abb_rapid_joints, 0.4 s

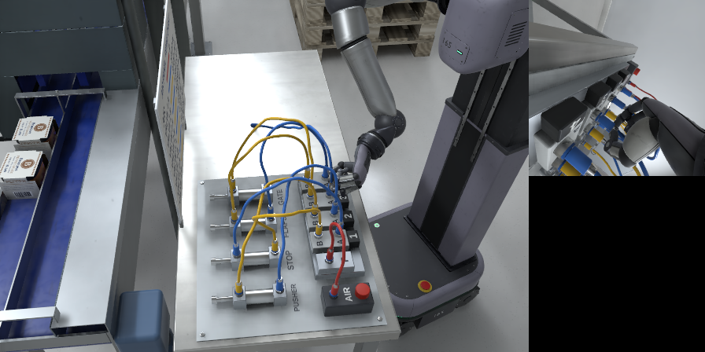R joints 97 -1 45 104 5 72 -126, 507 110 84, 88 -30 -37, 30 95 -5, 0, tips 13 29 89, 16 46 92, 6 37 54, -8 34 49. Torso joints 848. Base. Camera 941 719 893, -29 -62 -73, -91 42 -1
MoveAbsJ [97.4,-1.0,44.9,104.2,5.1,71.7,-125.9], vmax, fine, tool0;
g_MoveTo 0.2;
Set_thumb [13.2,29.1,89.4];
Set_index [15.6,46.4,91.9];
Set_middle [5.7,37.2,54.3];
Set_ring [-8.2,34.5,48.5];
Set_torso [847.7];
Set_base [0.0,0.0,0.0];

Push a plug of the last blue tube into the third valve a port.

MoveAbsJ [96.3,-1.3,43.9,103.5,4.5,71.4,-125.4], vmax, fine, tool0;
g_MoveTo 0.0;
Set_thumb [15.6,36.4,86.7];
Set_index [17.5,37.3,86.8];
Set_middle [5.7,38.2,52.3];
Set_ring [-8.2,36.0,47.0];
Set_base [0.0,-0.1,0.0];
